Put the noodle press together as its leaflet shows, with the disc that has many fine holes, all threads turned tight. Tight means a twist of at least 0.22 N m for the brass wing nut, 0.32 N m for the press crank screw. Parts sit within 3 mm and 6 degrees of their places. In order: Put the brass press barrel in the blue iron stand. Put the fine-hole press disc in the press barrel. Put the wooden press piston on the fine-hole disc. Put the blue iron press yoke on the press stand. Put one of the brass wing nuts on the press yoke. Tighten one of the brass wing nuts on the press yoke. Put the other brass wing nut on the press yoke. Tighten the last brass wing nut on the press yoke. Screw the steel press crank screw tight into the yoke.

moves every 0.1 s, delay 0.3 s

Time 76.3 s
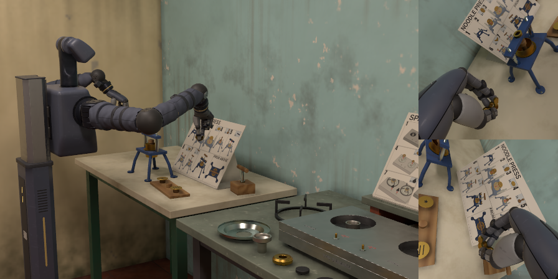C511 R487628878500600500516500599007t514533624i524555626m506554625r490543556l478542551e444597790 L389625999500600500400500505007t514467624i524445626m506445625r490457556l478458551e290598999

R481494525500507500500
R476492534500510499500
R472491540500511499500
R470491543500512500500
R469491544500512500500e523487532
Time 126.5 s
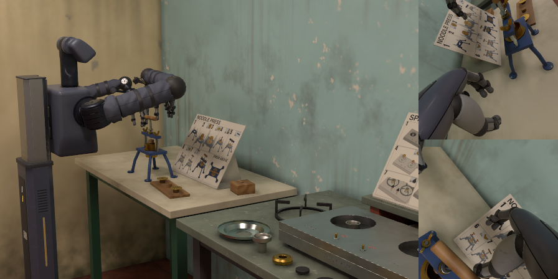C511 R442620966500600500564499577075t511505624i524594625m507594625r490540566l479540559e462575874 L409637999500600499421500561042t515482624i524424626m507425625r490460566l479461560e317605999

R478500520t505493500
R486500526t507495500
R498500529t508499501
R510500528t509502501e492501516
R521501521t507506501e497502507
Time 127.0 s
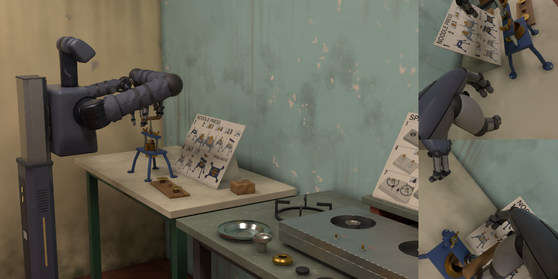C511 R430620970500600500564500577084t508495623i524594625m507594625r490540566l479540559e459574881 L409637999500600500421500561042t515482624i524424626m507425625r490460566l479461560e317606999

R527501512t505509502
R529501500t502510501
R528501489t499509501
R522501479t496509501
R513500473t494506501
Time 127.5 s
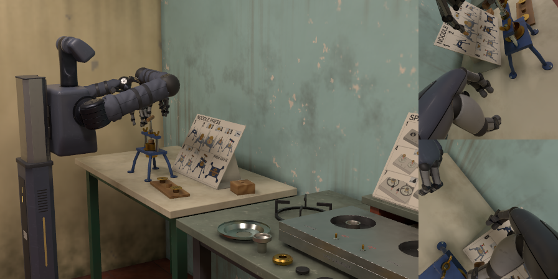C511 R438620981500600499564501577085t520494624i524594625m507594625r490540566l479540559e456575888 L409637999500600499421500561042t515482624i524424626m507425625r490460566l479461560e317605999

R501500471t492503500
R489500472t492499500e506495480
R479501479t493495499e501493490
R473501488t494492499
R471500500t497490499
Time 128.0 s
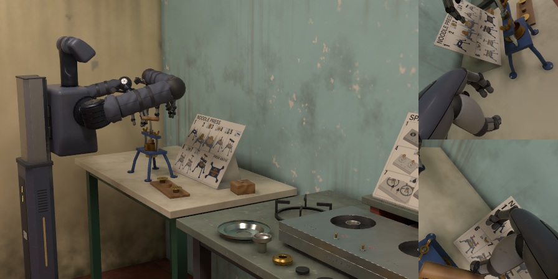C511 R444620968500600500564500577071t517508625i524594625m507594625r490540566l479540559e462576875 L409637999500600499421500561042t515482624i524424626m507425625r490460566l479461560e317605999

R472500510t500490499
R479500515t504491499
R488499515t506493500
R495499513t508497500
R498500510t508500501
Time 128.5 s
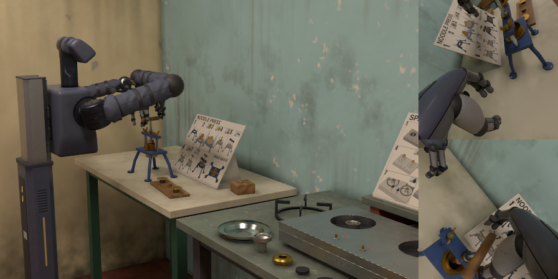C511 R431621968500600500564500577081t508498623i524594625m507594625r490540566l479540559e459574880 L409637999500600499421500561042t515482624i524424626m507425625r490460566l479461560e317606999

R500500509t508503501
R501500509t507504501
R501500510t508507501
R502500510t508509502
R503500510t509510502
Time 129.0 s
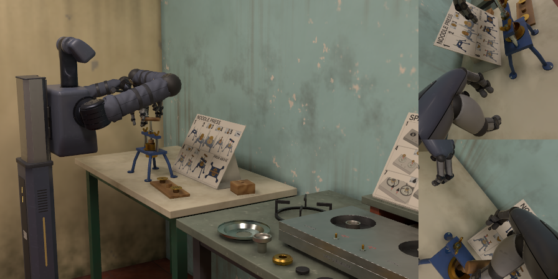C511 R430621973500600499564500577087t512492623i524594625m507594625r490540566l479540559e457575885 L409637999500600500421500561042t515482624i524424626m507425625r490460566l479461560e317606999

R504500510t509512502
R503500509t510515502
Rt510518502
Rt510520502
Rt511522502
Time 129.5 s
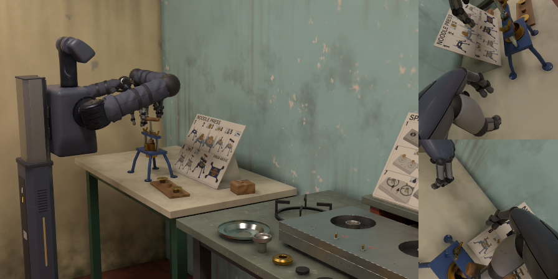C511 R430621975500600499563501578090t512489623i524594625m507594625r490540566l479540559e456575887 L409637999500600500421500561042t515482624i524424626m507425625r490460566l479461560e317606999

Rt511523501
Rt511523501
Rt511524501
Rt511524500
Rt511524500
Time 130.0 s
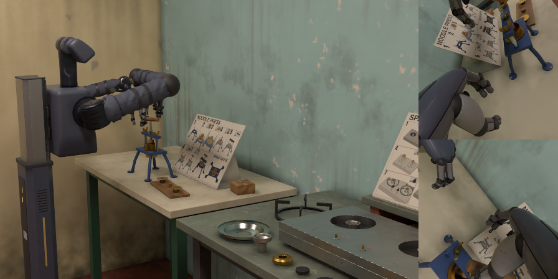C511 R430621975500600499563501578086t514493623i524594625m507594625r490540566l479540559e456575887 L409637999500600500421500561042t515482624i524424626m507425625r490460566l479461560e317606999

Rt511525500
hold
Rt510524500
R503501507t510524500
R502501503
